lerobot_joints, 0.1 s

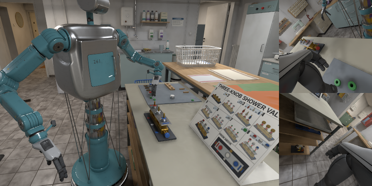R joints -28 48 9 102 45 -36 4, 331 -461 798, 0 0 -100, 100 0 0, 96, tips 15 -12 123, 21 106 124, 4 106 125. L joints -28 52 16 111 87 -65 -67, 281 370 869, 0 0 -100, -43 90 0, 52, tips 15 -13 125, 24 -80 125, 7 -80 125. Torso joints 378. Base. Camera 915 -680 1337, -56 75 -36, 80 60 1
{"right_j1.pos": -27.7, "right_j2.pos": 47.7, "right_j3.pos": 9.4, "right_j4.pos": 101.9, "right_j5.pos": 44.8, "right_j6.pos": -35.8, "right_j7.pos": 4.4, "right_grip.pos": 100, "right_thumb_x.pos": 15.0, "right_thumb_y.pos": -12.0, "right_thumb_z.pos": 123.1, "right_index_x.pos": 21.2, "right_index_y.pos": 105.6, "right_index_z.pos": 124.3, "right_middle_x.pos": 4.0, "right_middle_y.pos": 106.3, "right_middle_z.pos": 125.3, "left_j1.pos": -28.3, "left_j2.pos": 52.3, "left_j3.pos": 16.4, "left_j4.pos": 111.4, "left_j5.pos": 87.0, "left_j6.pos": -65.2, "left_j7.pos": -67.1, "left_grip.pos": 55, "left_thumb_x.pos": 14.6, "left_thumb_y.pos": -13.0, "left_thumb_z.pos": 124.7, "left_index_x.pos": 23.6, "left_index_y.pos": -80.3, "left_index_z.pos": 125.5, "left_middle_x.pos": 6.7, "left_middle_y.pos": -80.4, "left_middle_z.pos": 125.5, "t1.pos": 378.4, "forward.pos": 0.0, "left.pos": 0.0, "turn_left.pos": 0.0}

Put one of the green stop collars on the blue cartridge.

{"right_j1.pos": -27.8, "right_j2.pos": 47.7, "right_j3.pos": 9.4, "right_j4.pos": 101.9, "right_j5.pos": 44.7, "right_j6.pos": -35.8, "right_j7.pos": 4.5, "right_grip.pos": 100, "right_thumb_x.pos": 15.0, "right_thumb_y.pos": -12.0, "right_thumb_z.pos": 123.1, "right_index_x.pos": 21.2, "right_index_y.pos": 105.6, "right_index_z.pos": 124.3, "right_middle_x.pos": 4.0, "right_middle_y.pos": 106.3, "right_middle_z.pos": 125.3, "left_j1.pos": -27.5, "left_j2.pos": 51.8, "left_j3.pos": 14.4, "left_j4.pos": 109.6, "left_j5.pos": 86.5, "left_j6.pos": -64.9, "left_j7.pos": -69.0, "left_grip.pos": 55, "left_thumb_x.pos": 14.7, "left_thumb_y.pos": -12.4, "left_thumb_z.pos": 124.7, "left_index_x.pos": 23.6, "left_index_y.pos": -80.5, "left_index_z.pos": 125.5, "left_middle_x.pos": 6.7, "left_middle_y.pos": -80.1, "left_middle_z.pos": 125.4, "t1.pos": 378.4, "forward.pos": -0.1, "left.pos": 0.0, "turn_left.pos": 0.0}
